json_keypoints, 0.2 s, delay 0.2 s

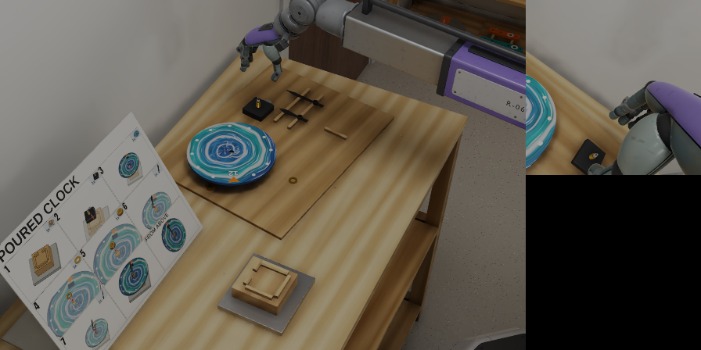R 800 -241 173, 0 0 -100, 96 -27 -1, 62, tips 15 10 122, 21 86 123, 4 88 123, -12 89 120, -28 89 104. Base. Camera 390 1247 1369, 18 -69 -70, -96 -26 1
{"arm": {"points": [800.9, -241.6, 293.1, 760.7, -230.0, 173.3, 840.0, -252.1, 172.9], "thumb": [15.2, 10.0, 122.2], "index": [21.2, 86.3, 123.2], "middle": [4.1, 88.2, 123.0], "ring": [-12.4, 88.9, 119.7], "little": [-27.9, 89.3, 104.2]}, "base": [0.0, 0.0, 0.000]}

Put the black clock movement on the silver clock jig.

{"arm": {"points": [818.6, -282.2, 226.7, 777.8, -268.0, 106.7, 859.0, -297.3, 106.7], "thumb": [15.2, 7.0, 122.1], "index": [21.2, 88.3, 123.2], "middle": [4.1, 88.0, 123.0], "ring": [-12.4, 88.7, 119.7], "little": [-27.8, 89.3, 104.4]}, "base": [0.1, 0.2, 0.000]}
